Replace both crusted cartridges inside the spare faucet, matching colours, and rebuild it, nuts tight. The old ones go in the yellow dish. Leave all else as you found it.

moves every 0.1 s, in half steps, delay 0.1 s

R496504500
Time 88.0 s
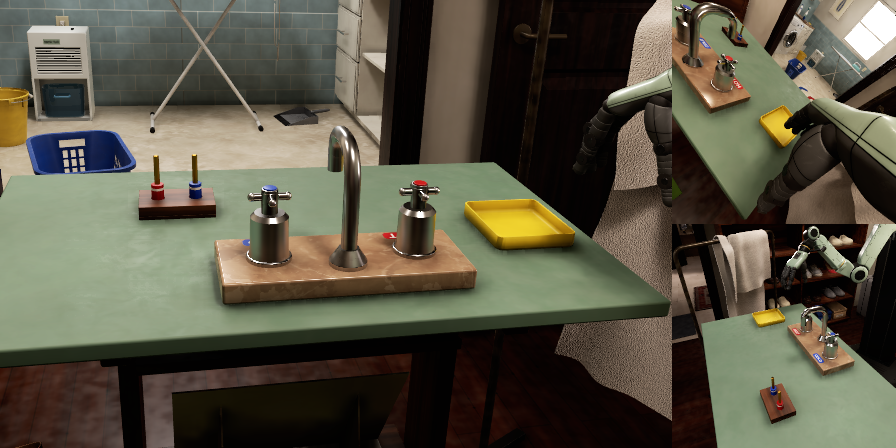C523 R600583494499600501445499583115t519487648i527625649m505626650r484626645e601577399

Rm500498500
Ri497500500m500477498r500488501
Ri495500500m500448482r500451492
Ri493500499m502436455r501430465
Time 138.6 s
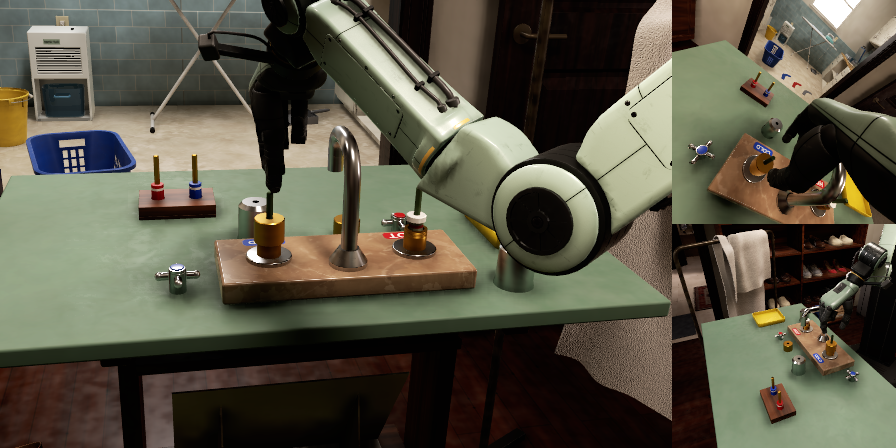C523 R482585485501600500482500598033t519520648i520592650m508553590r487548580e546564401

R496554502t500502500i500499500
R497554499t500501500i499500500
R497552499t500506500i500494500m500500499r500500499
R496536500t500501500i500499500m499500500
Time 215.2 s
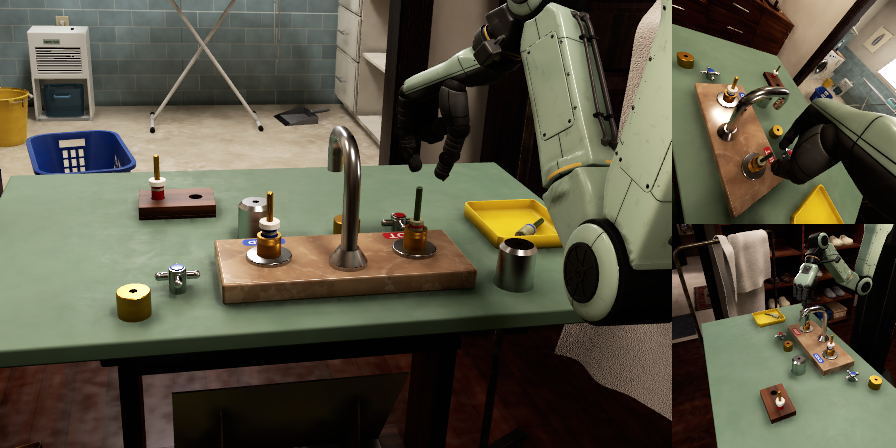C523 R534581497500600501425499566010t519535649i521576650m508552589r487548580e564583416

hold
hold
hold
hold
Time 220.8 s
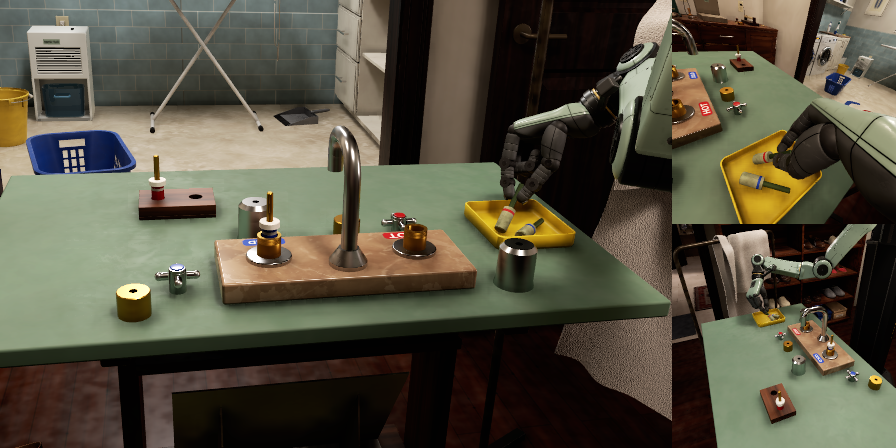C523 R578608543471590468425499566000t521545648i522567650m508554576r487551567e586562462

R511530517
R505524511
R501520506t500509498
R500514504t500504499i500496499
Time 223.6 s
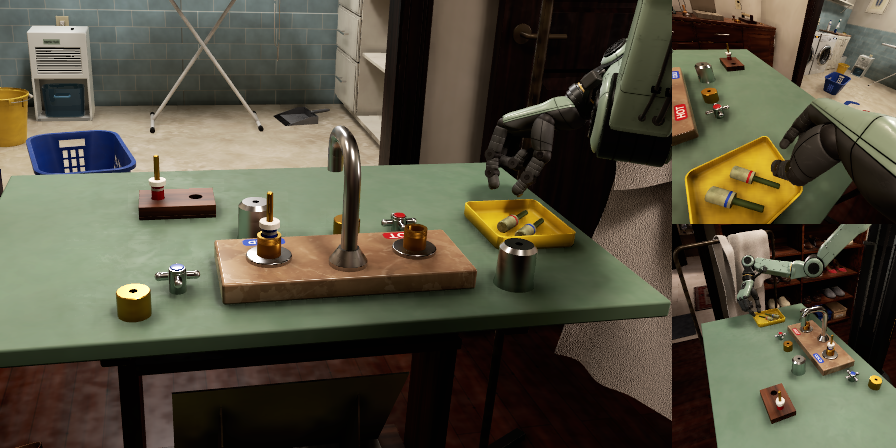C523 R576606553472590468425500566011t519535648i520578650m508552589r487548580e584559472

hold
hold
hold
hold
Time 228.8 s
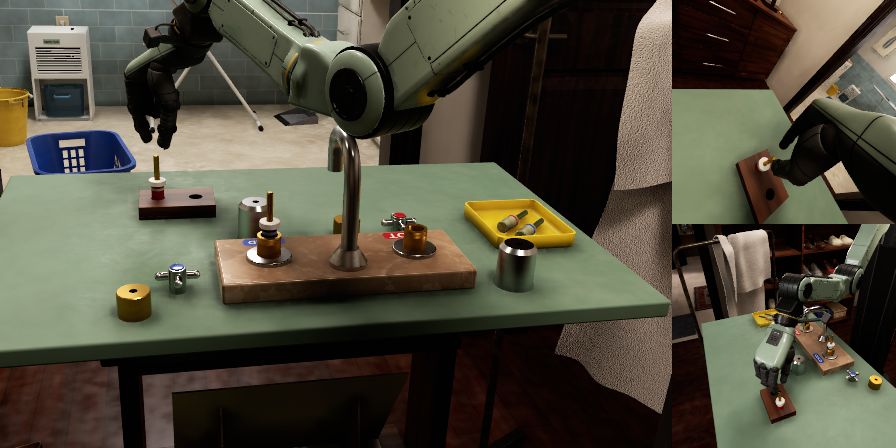C523 R432590543500600500425500566010t519536648i521577650m508553589r487549580e514552463

R503524501
R504546500t500501500i500499500
R503556501t500500501i499500500
R498554501t500504499i500496499m500500498r500500499
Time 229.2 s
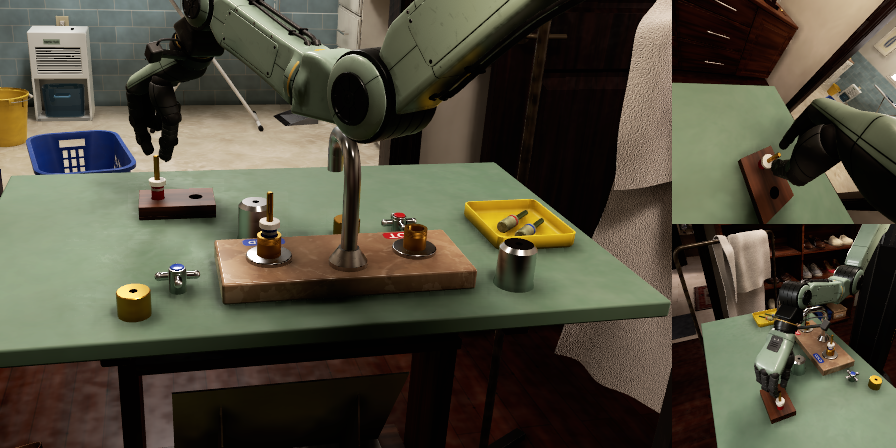C523 R433597543500600500425500566009t519536648i521576650m508552589r487549580e515553463

R497538499t500501500i500499500m500500501r500500501
R499518498t500503500i500497500m500500501r500500501
R500506500t500502501i500498501m500500501
R500504500t500503500i500496500
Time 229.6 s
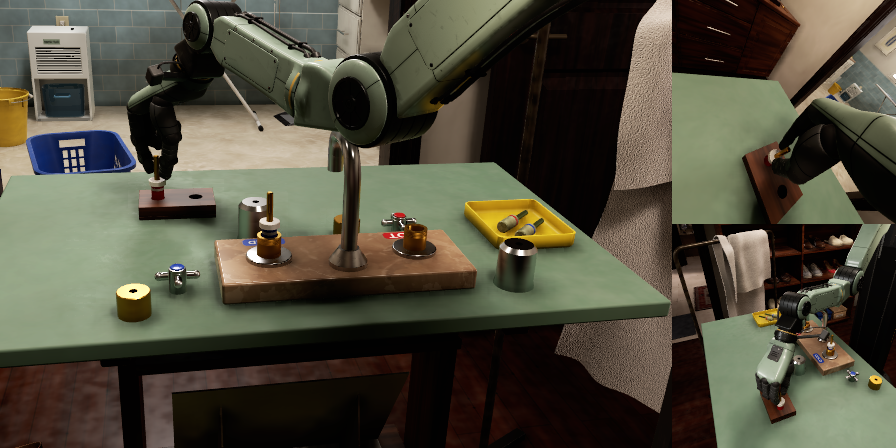C523 R433602543500600500425500566005t520539649i521574650m508552590r487549580e515554462

Rt500504500i501495500r500500499
Rt500505500i501495500
Ri501496500
Rt500504500i500495500
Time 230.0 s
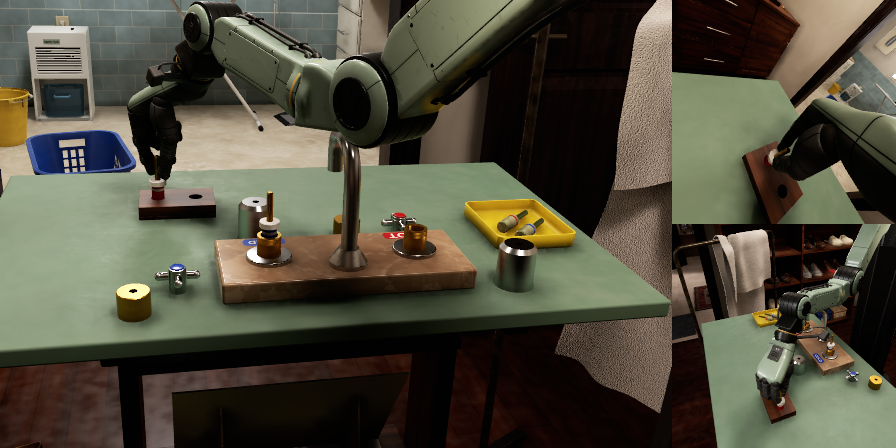C523 R433602543500600500425500566000t520543649i522569650m508552590r487549579e516554462

Rt500501499i500498499
Rt501505498i501494498m500500498r500500499
R500498500t501509497i502491497m500499496r500500496
R499474498t501510497i502491497
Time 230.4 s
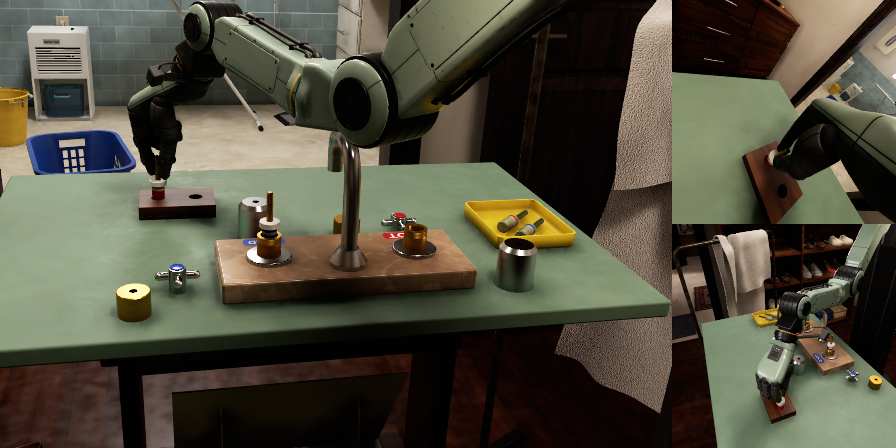C523 R433602543500600500425500566000t520544648i522567650m508552588r487549578e516554462

R499454498t501510497i501491497m500500496r500500496
R500464500t501510497m500500496r500500497
Rm500500496r500500497
Rm500500496r500501497
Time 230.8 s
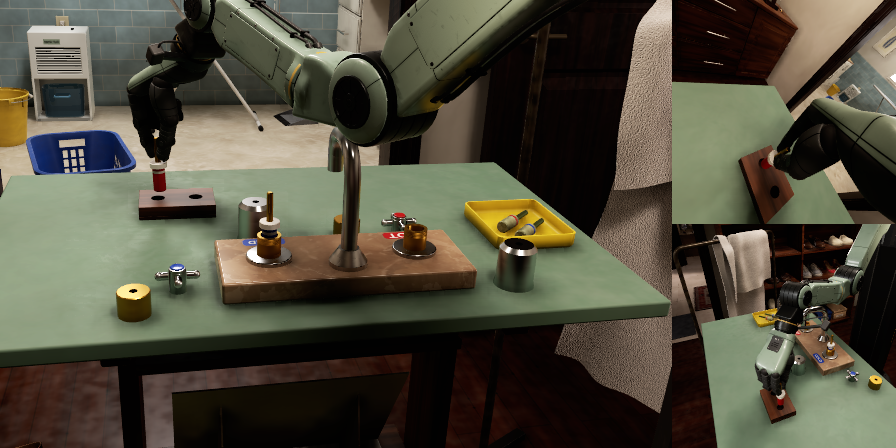C523 R433595542500600500425500566000t519544648i522567650m508552583r487549573e515554462

hold
R497502499t502510497m500500496r500501497
B493500500
Rm500501497r500501497 B481500500
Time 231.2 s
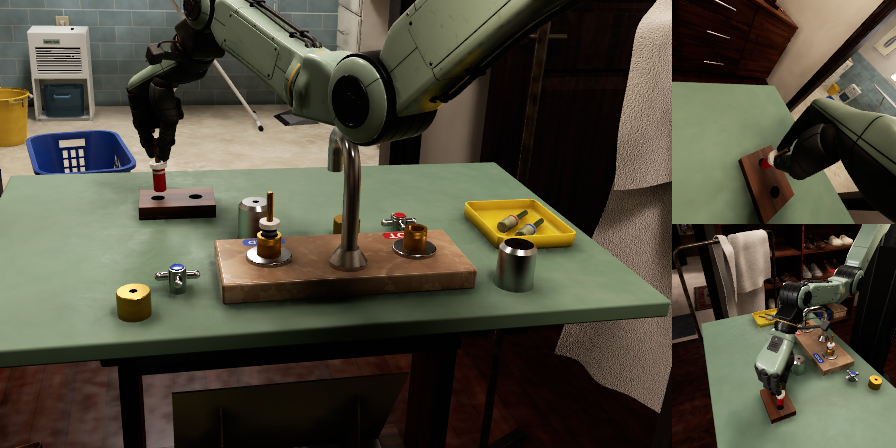C523 R433595542500600500425500566000t519544648i522567650m508552578r487550570e516553462

B469500500
B459500499
Rm500501498r500501499 B451500499
B448500500
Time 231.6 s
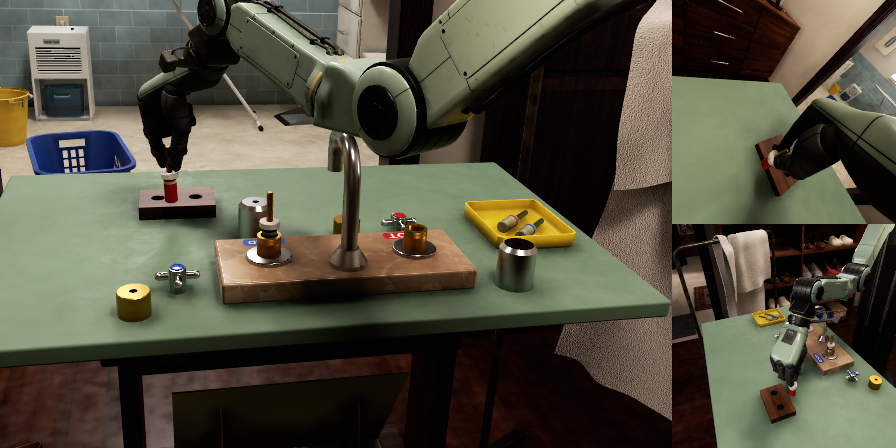C523 R444595528500600499425500566000t519544648i522567650m508554577r487551568e525553447

B448500500
B451500499
B458500500
B468500501
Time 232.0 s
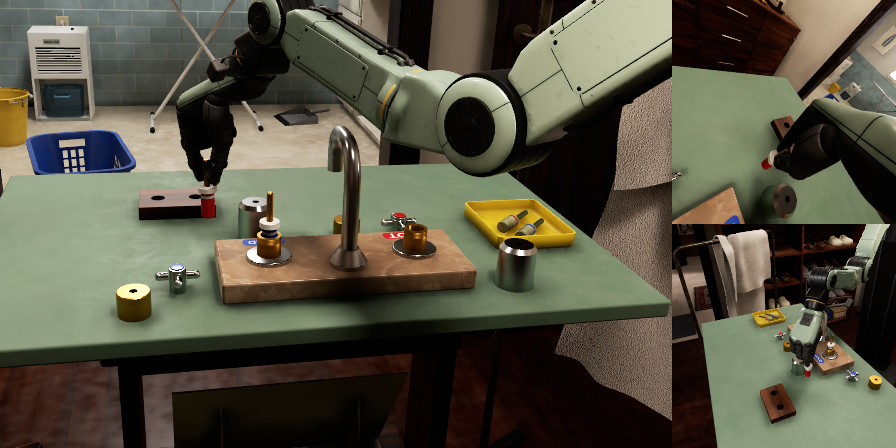C523 R457594509499600500425500566000t519544648i522567650m508554575r487551567e534553427

B479500500
hold
hold
hold
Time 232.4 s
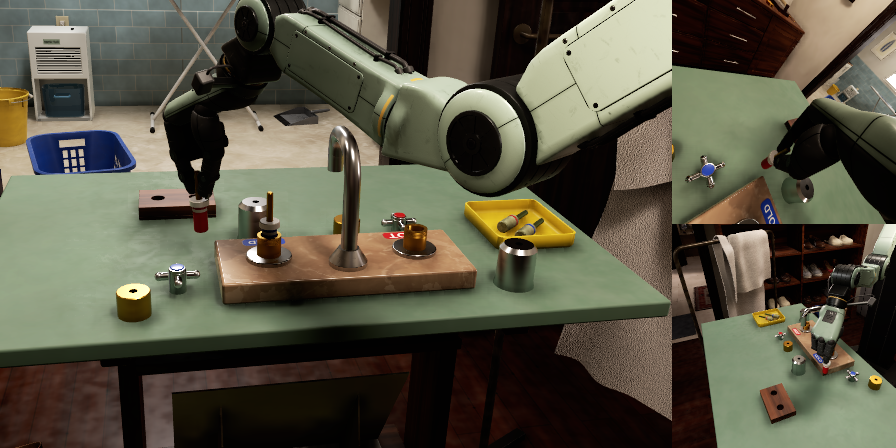C523 R458592499501600502425499566000t519544648i522567650m508554575r487551567e538551426

hold
hold
hold
hold
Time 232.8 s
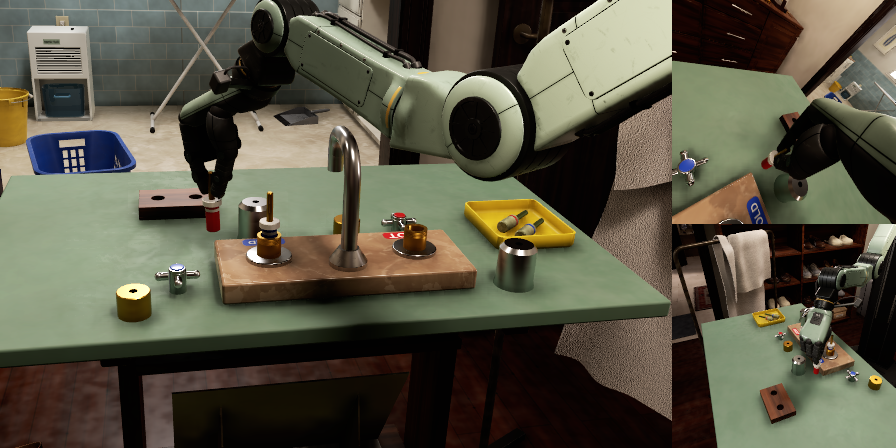C523 R461596508499600498425501566000t519544648i522567650m508554575r487551567e538551427

hold
hold
hold
R504468496502500499500
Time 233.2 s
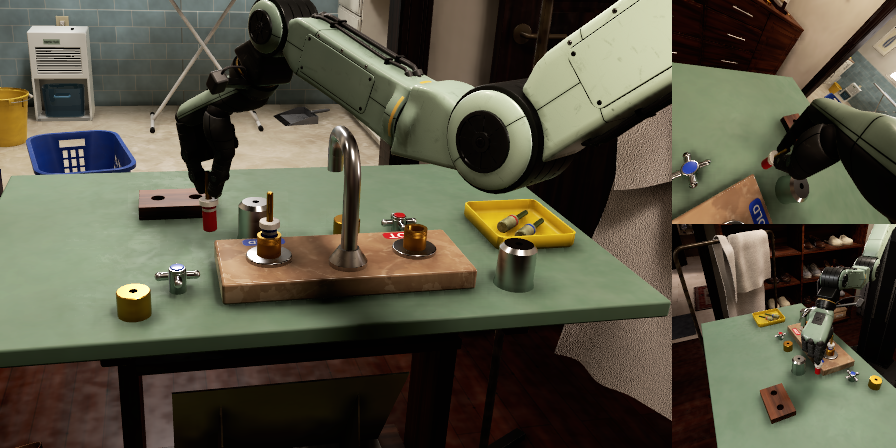C523 R458594503500600501425500566000t519544648i522567650m508554575r487551567e537553423

R528450524
R551456549t503510497
R567472563
R576486567497500499500
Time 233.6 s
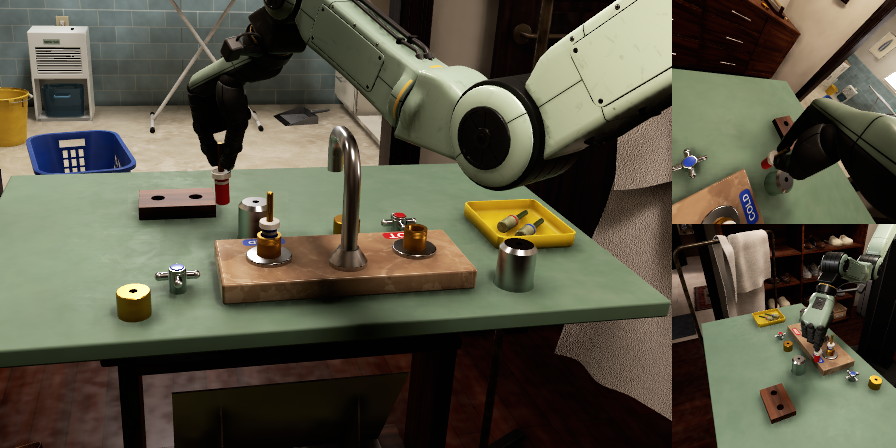C523 R468583509500600501425499566000t520544648i522567650m508554575r487551567e541552428

R579492566
R581494556
R585494541502500499500
R586494516
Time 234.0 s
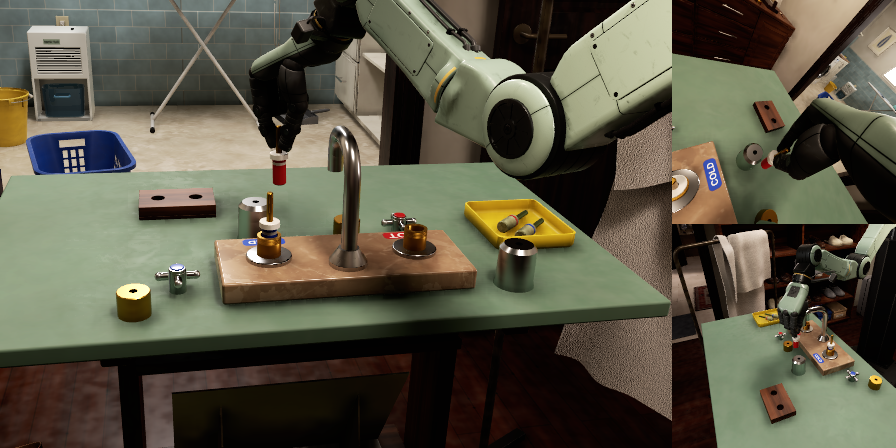C523 R488582524499600500425499566000t520544648i522567650m508554575r487551567e550553433

R583490488
R582488462
R583494452
R578502446
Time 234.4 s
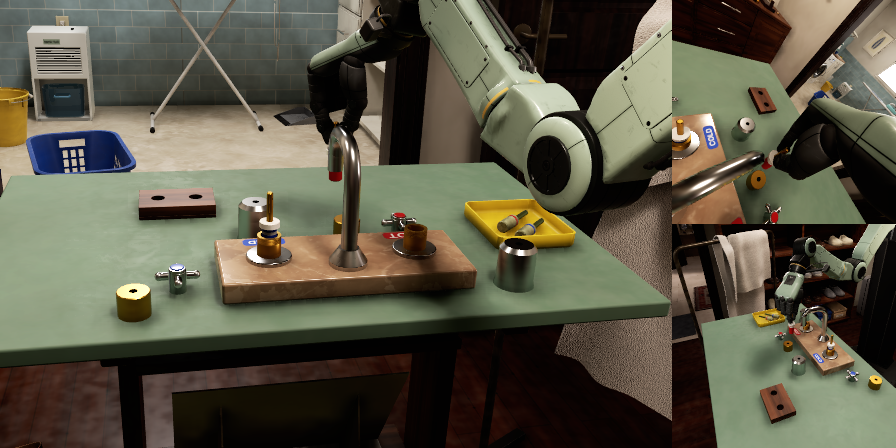C523 R508579517499600503424498566000t520544648i522567650m508554575r487551567e561562427

R572504438
R565504428
R557504421498500496500
R550512424
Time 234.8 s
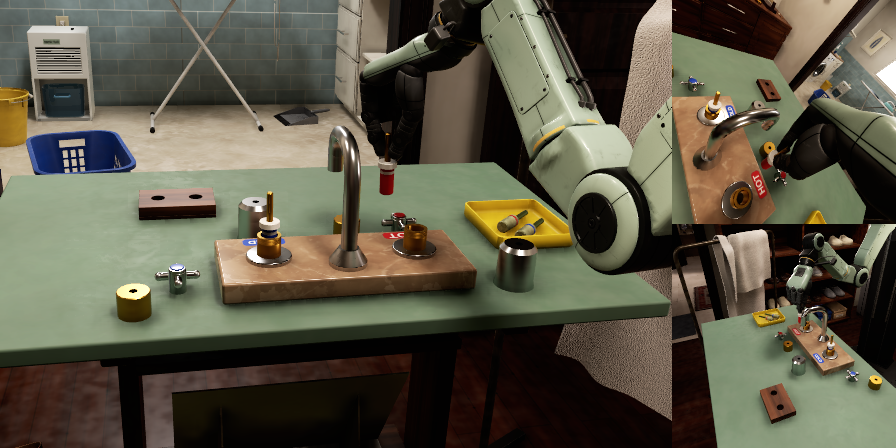C523 R525579502499600503425498566000t520544648i522567650m508554575r487551567e570572415

R540520440
R522518471
R502512495
R494508501
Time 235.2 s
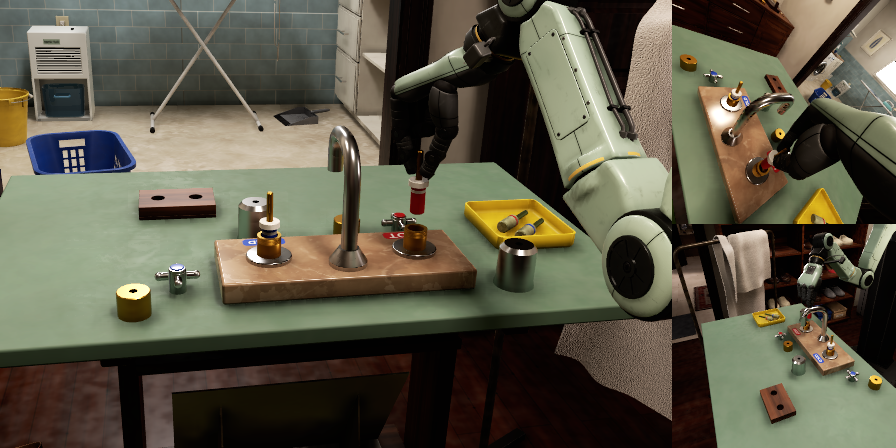C523 R531581494500600502425498566000t520544648i522567650m508554575r487551567e574576407

hold
hold
hold
hold
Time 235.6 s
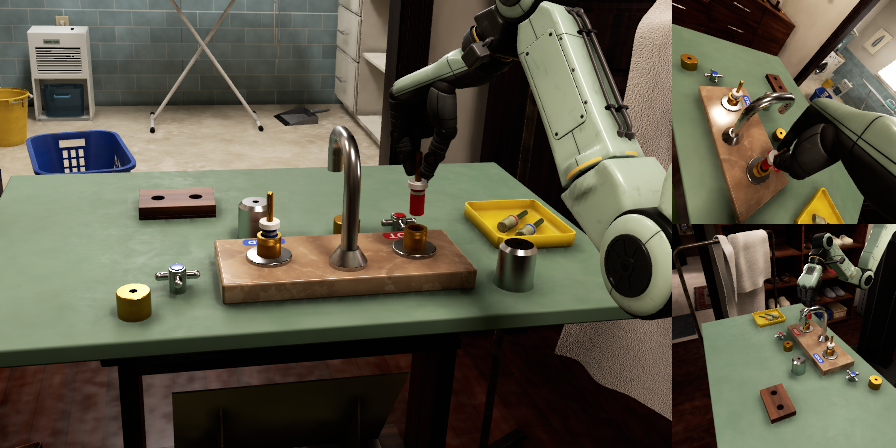C523 R531581494500600502425499566000t520544648i522567650m508554575r487551567e574576408

R497504499
R496502497
hold
hold
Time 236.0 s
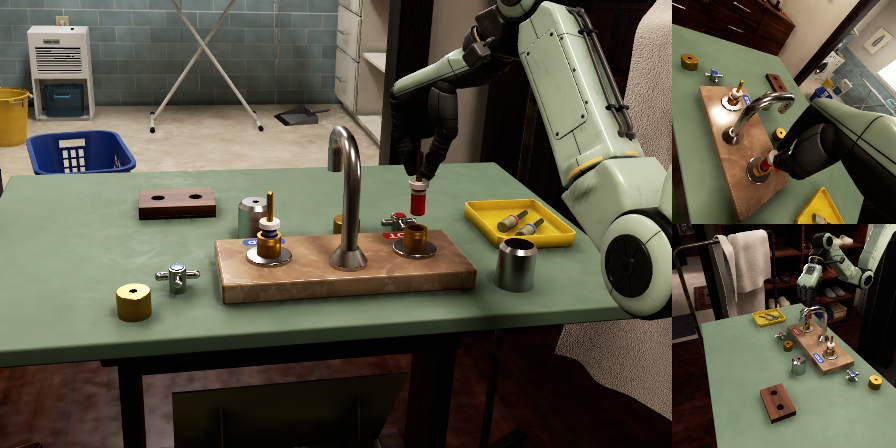C523 R531581494500600502425499566000t520544648i522567650m508554575r487551567e574576408

hold
hold
hold
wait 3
R495524512
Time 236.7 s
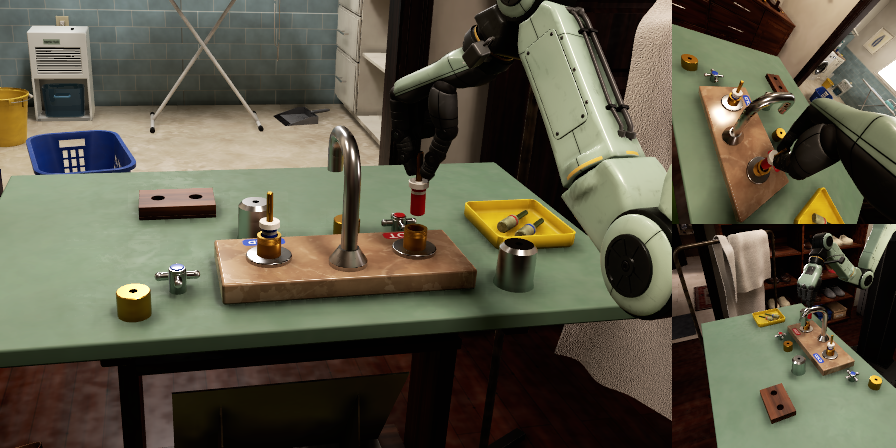C523 R531581494500600502425499566000t520544648i522567650m508554575r487551567e574576408

R495540522
R497534517
R498522505
R497518499
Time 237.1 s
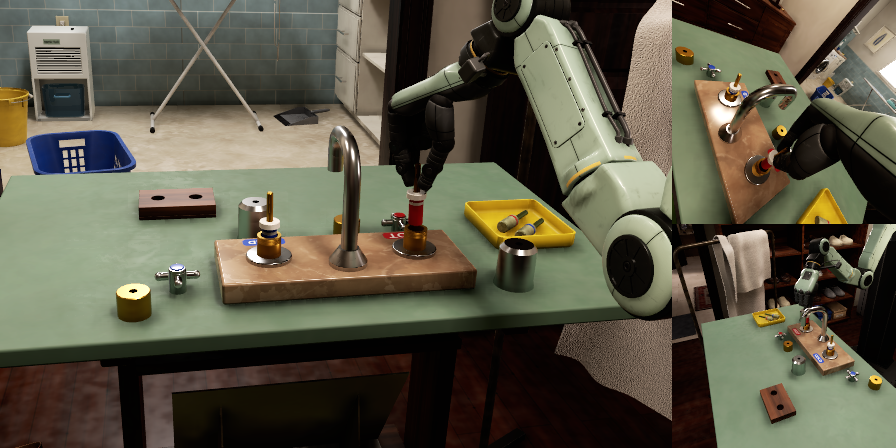C523 R531587497501600501425499566000t520544648i522567650m508554575r487551567e575576407

R495514498
R495510498
hold
hold
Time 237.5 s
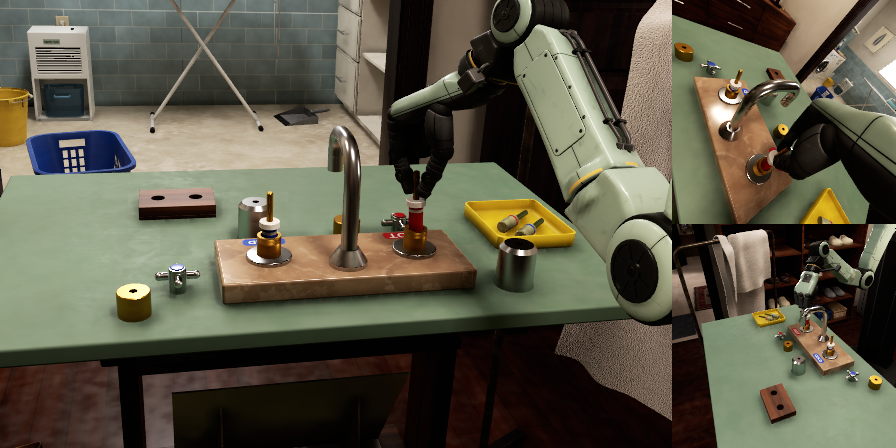C523 R531589497500600502425499566000t520544648i522567650m508554575r487551567e575576406

hold
R499516498
R504530498
R502528499
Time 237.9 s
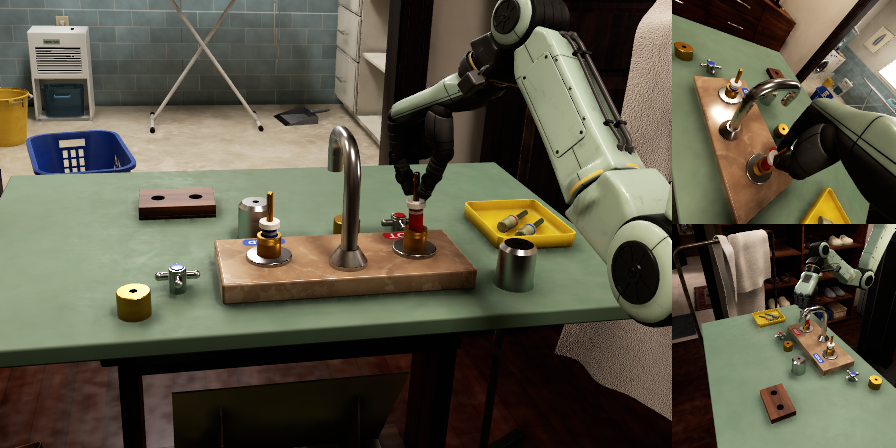C523 R531591497501600502425499566000t520544648i522567650m508554575r487551567e576577405

R497518499t502507498i501493498
R496512497t500502499i500498499
R495508498t500499500i500501500
R496506500
